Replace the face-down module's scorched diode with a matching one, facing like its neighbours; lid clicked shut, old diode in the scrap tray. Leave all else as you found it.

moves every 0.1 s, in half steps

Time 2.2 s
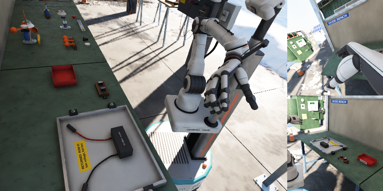C539 R595595364523552418408485465137t521485675i530648677m506649678r482650673l460647646e603583533

R500498502
R498494502
R498480502e500482500
R498464502e500464500
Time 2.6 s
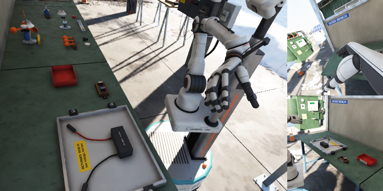C539 R595592364523552418408485465137t521485675i530648677m506649678r482650673l460647646e603582532

R500450502e500456500
R500450502e500456498
R500452502e500456498
R498460500e500458500
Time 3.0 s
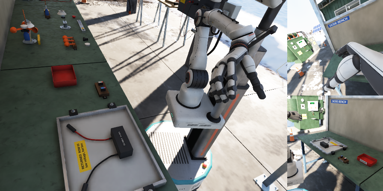C539 R595581364523552418408485465137t521485675i530648677m506649678r482650673l460647646e603572532

R498470500e500460502
Re500478502
hold
hold
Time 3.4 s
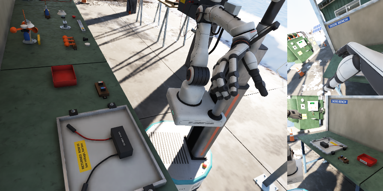C539 R595579364523552418408485465137t521485675i530648677m506649678r482650673l460647646e603567532

R500496502
hold
hold
Ri498500500m500488500r500497501
Ri496500500m500457491r500465500l501486506
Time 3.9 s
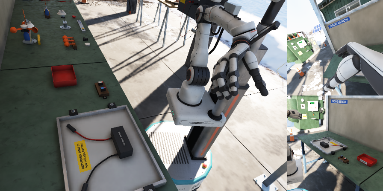C539 R595579364523552418408485465137t521485675i529649677m506641678r482647673l460647646e603567532

Ri493500499m501426462r501423476l505444506
Ri494500499m503431441r503418439l510413476
Rm505461441r504449424l508429440
Rm503488466r502485449l504467438
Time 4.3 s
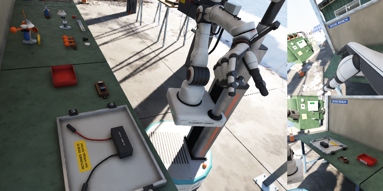C539 R595579364523552418408485465100t521484675i522648676m509563613r486557604l470554608e603567532

Rm500497487r501499480l500498464
Rm500499496l501501491
Rr500500498l501500497
R492502502l501500497
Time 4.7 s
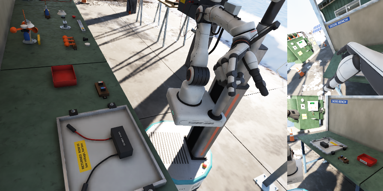C539 R595579364523552418408485465100t521484675i522648676m509562606r486557594l470555587e603567532

R478512502502500500500
R460524500506500500500
R438538501508500500500
R424548501508500500500
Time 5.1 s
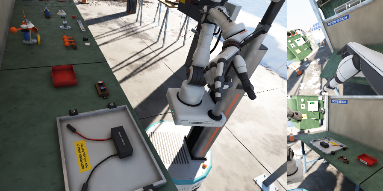C539 R585586364523556420408487464100t521484675i522648676m509562606r486557594l470555585e610567531

R416552501510500500500
R414552499512502500500t500502501i500498501
R412550501510502502500t500501500i499500500
R412552503510502502500
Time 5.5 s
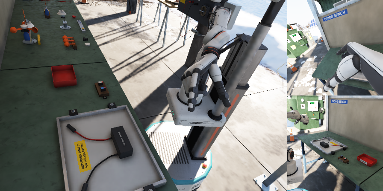C539 R567597364523562425408489463098t521485675i521648676m509562606r486557594l470555585e621563523

R412554505510502502500t500502501i500498501
R412556507510502502500t500502501i500498501
R408560509512502502500t500503501i500496501
R404564513512502500500t500502501i500494502
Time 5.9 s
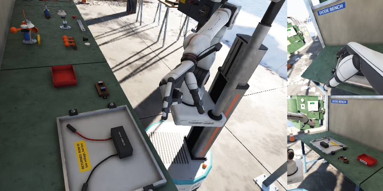C539 R551608365523567429408491462095t522488676i521645677m509562606r486557594l470555585e622558509

R396572517514500500500t500515503i500482504m500500497r500500498l500500498
R394576523514500502500t500503500i500496500m500501500r500500501l500500499
R394578529516500504500t500506500i500499499m500500501r500500501
R396578535516502504500t500504499i500503497r500500501l501500501
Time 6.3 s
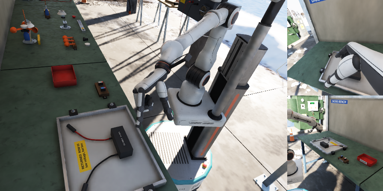C539 R525627370523575439408496461079t522496678i521632681m509562605r486557594l469555584e614554493

R400578537514502504500i500500497
R404576537514500504500t499505498
R412572535514500502500t500508499i500495499
R426562531512502502500t500510500i500490500
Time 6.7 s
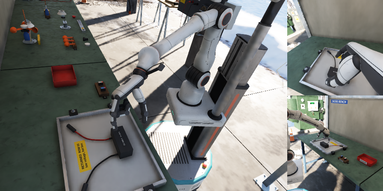C539 R505643378523581447408500460068t522505677i522628678m509562606r486557594l470555585e600554482

R442554525510502502500t500512500i500488500
R466542514508500504500t500506500i500496500
R488534506t500514500i500487500m500500497r500500498l500500498
R500522502t499500500i500497500m499500500r500500499l500501500
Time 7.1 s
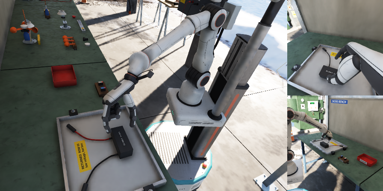C539 R498651381522584450409500460053t522516677i521618678m509562605r486557594l470555584e592555477

Rt499500500r500501500l500500501
Rt500498500i500502500m500500501r500500501l500500501
hold
hold
R502498502t500501500
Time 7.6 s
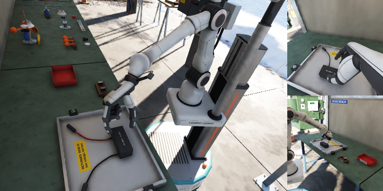C539 R498653381522584450408500460050t521517677i522615678m509562605r486557594l469556585e592555477

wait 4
R502496504
hold
hold
hold
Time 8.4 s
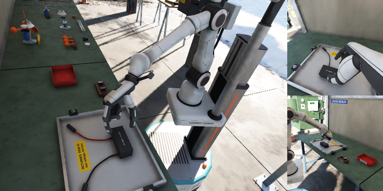C539 R499652381522584450408500460050t521518677i522615678m509562605r486557594l469556585e592555477

R504512502
R506530500
R510546500
R510550500498500500500
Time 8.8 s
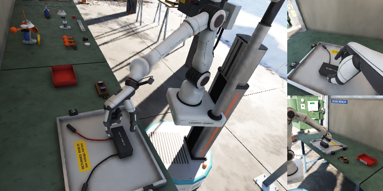C539 R500660381522584450408500460050t521518677i522615678m509562605r486557594l469556585e590556476

R508548500
R504542502
R502534502
R500526502
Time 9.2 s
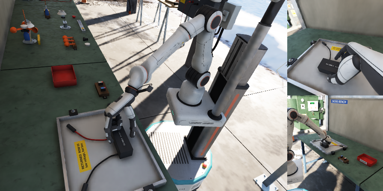C539 R500669380522584450408500460050t521518677i522615678m509562605r486557594l469556585e586557473

R500514502
hold
hold
Rt500503500i500497500
Rt500505500i500495500
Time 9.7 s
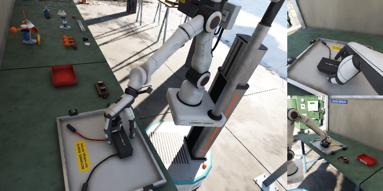C539 R500670380522584450408500460049t521518677i522615678m509562605r486557594l469556585e584557472

R502498502i500495500
Rt500504500i500495500
Rt500504500i500495500
Rt500504500i500495500
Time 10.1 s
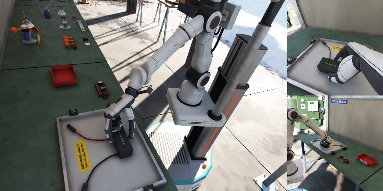C539 R500670380522584450408500460040t521523677i522608678m509562605r486557594l469556585e585557472

Rt500504500i500495500
Rt500505500i500495500
Rt500505500i500494500
Rt500505500i499500500
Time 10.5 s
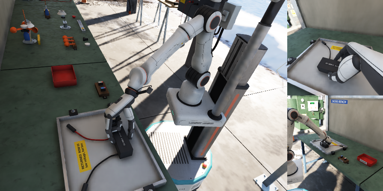C539 R500670380522584450408500460034t521528677i522604678m509561605r486557594l469556585e585557472

Rt501509498i501490498r500500499
Rt502527494i503472493m500500496r500501496l501500497
Rt504544486i506455485r500500496l501501496
Rt504549483i507451481m500500495r500500496
Rt505550482i508450481m500500495r500500496l501501496
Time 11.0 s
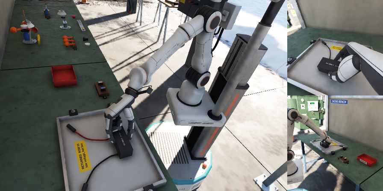C539 R500670380522584450408500460030t521531676i521602678m509562601r486557590l470556581e585557472

Rr500500496
Rm500500496r500501496l501501497
Rm500500496r500501496l500501497
hold
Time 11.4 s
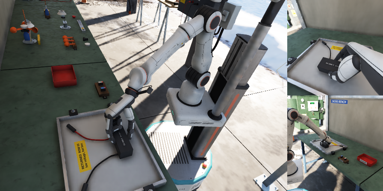C539 R501670380522584450409500460029t521532676i520602678m509562594r486558584l470558576e585557472

R500496504m500500496r499501496l500501497
R500488504
R500480504m500501497r499501497l500501497
R500470504
